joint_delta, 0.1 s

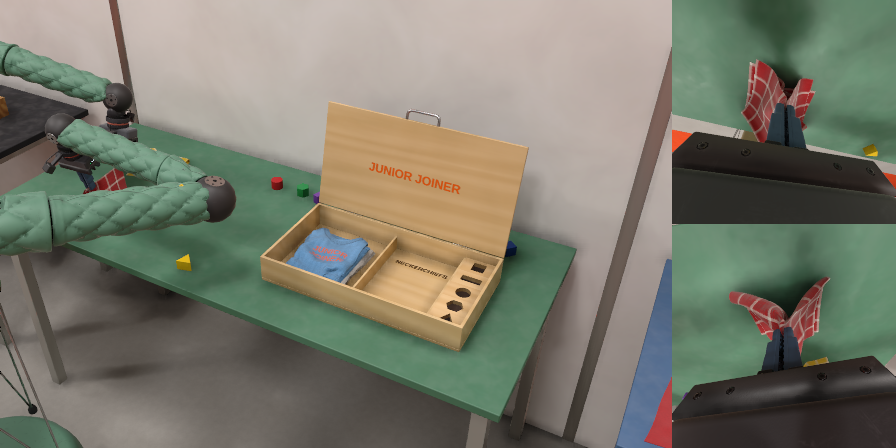R joints 78 32 -80 131 70 -100 88, 568 1 133, 24 3 -97, -13 99 0, 3. L joints 105 29 -110 104 114 -78 -105, 699 17 133, -24 -3 -97, 12 -99 0, 2. Torso joints 602. Base. Camera -535 -1528 1172, 71 43 -56, 52 -85 0

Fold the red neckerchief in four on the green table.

R523514525501541500448502 L521503510496525489531502
